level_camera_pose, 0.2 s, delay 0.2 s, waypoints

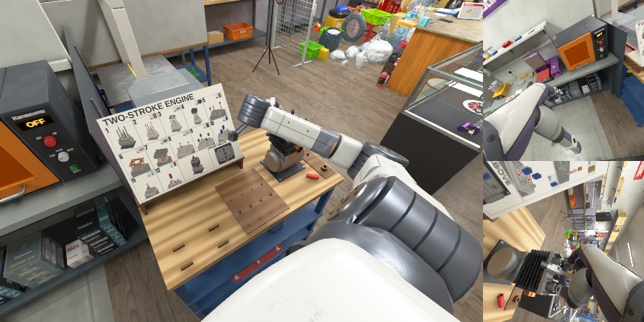R 126 463 607, 68 70 19, -26 -1 97, 0, tips 18 35 106, 19 55 107, 7 45 63, -10 43 56, -22 42 51. L -575 211 -156, 12 98 12, 70 0 -71, 96, tips 15 12 123, 21 -106 124, 4 -106 125, -13 -107 122, -28 -104 102. Base. Head -44 47. Camera 725, 0 73 68, 100 0 0
R532616402568570519474499597000t500500500i500500500m500500500r500500500l500500500 L356553211512598512570500429096t500500500i500500500m500500500r500500500l500500500 B500500500 E500500

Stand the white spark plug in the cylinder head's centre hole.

R545603412591537516483498599000t501507497i501492496r501499501l501500500 L356553211512599512570500428096 E502500
